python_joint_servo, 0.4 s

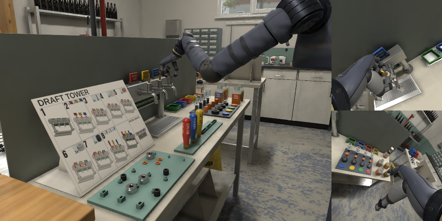R joints 110 94 -88 129 -99 78 -144, 420 -379 1226, 0 0 -100, 100 0 0, 96, tips 15 -12 123, 21 106 124, 4 106 125, -13 107 122, -28 104 102. L joints 50 15 -30 77 10 -87 47, 698 195 1055, 3 -5 -100, -92 -40 -1, 8, tips 18 -30 107, 18 -62 108, 7 -44 65, -10 -42 58, -21 -42 52. Torso joints 823. Base. Camera -282 1059 1233, 73 -63 -26, -65 -76 0
right.servo_j([1.921, 1.636, -1.541, 2.246, -1.723, 1.354, -2.514])
right.gripper.move(0.096)
right.move_thumb(0.015, -0.012, 0.123)
right.move_index(0.021, 0.106, 0.124)
right.move_middle(0.004, 0.106, 0.125)
right.move_ring(-0.013, 0.107, 0.122)
right.move_little(-0.028, 0.104, 0.102)
left.servo_j([0.881, 0.257, -0.531, 1.336, 0.168, -1.527, 0.812])
left.gripper.move(0.008)
left.move_thumb(0.018, -0.030, 0.107)
left.move_index(0.018, -0.062, 0.108)
left.move_middle(0.007, -0.044, 0.065)
left.move_ring(-0.010, -0.042, 0.058)
left.move_little(-0.021, -0.042, 0.052)
torso.move(0.823)
base.move(0.000, 0.000, 0.000)

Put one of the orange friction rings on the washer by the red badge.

left.gripper.move(0.014)
left.move_thumb(0.017, -0.027, 0.106)
left.move_index(0.017, -0.068, 0.108)
left.move_middle(0.007, -0.044, 0.071)
left.move_ring(-0.010, -0.042, 0.061)
left.move_little(-0.021, -0.041, 0.054)
